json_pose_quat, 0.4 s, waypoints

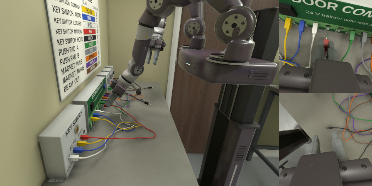R 281 -188 258, 17 34 -92, 86 -50 -2, 31. L 496 8 82, 57 1 -82, 0 -100 -2, 11. Base. Camera 364 727 419, -2 -93 -36, -100 1 4
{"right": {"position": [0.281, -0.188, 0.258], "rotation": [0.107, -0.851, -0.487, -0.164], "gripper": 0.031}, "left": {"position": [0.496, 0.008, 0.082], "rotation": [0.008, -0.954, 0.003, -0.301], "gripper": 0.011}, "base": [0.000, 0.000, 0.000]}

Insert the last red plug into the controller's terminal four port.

{"left": {"position": [0.517, 0.007, 0.062], "rotation": [0.004, -0.954, 0.002, -0.300], "gripper": 0.000}}
